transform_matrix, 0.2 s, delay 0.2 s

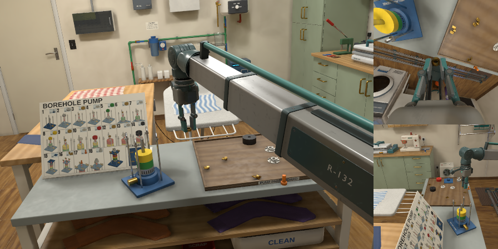R 777 294 212, 0 -1 -100, 35 -94 0, 19. Camera -205 356 581, 94 -5 -35, -9 -99 -8
matrix: 0.936 0.351 -0.005 0.777 0.351 -0.936 -0.006 0.294 -0.007 0.004 -1.000 0.212; gripper: 0.019

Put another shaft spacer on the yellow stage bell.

matrix: 0.905 0.425 0.001 0.798 0.425 -0.905 -0.004 0.407 -0.001 0.004 -1.000 0.228; gripper: 0.013
